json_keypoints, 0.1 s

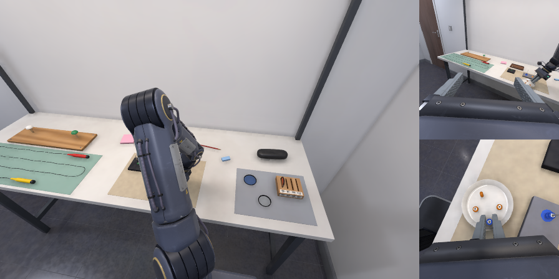R 222 -514 830, 43 21 -88, 44 -90 0, 13. L 383 31 1104, 47 -87 -13, -88 -47 -1, 110. Camera -15 -85 1509, 12 -74 -66, -99 -16 0
{"right": {"points": [170.6, -539.7, 934.7, 215.1, -499.5, 829.5, 229.5, -528.9, 829.5]}, "left": {"points": [326.9, 135.4, 1120.1, 325.9, -0.1, 1103.7, 440.5, 61.2, 1104.7]}}

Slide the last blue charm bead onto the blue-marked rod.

{"right": {"points": [174.2, -540.4, 975.5, 219.8, -506.3, 869.0, 230.0, -532.1, 868.7]}, "left": {"points": [326.5, 136.0, 1120.1, 325.4, 0.5, 1103.9, 440.1, 61.8, 1104.9]}}
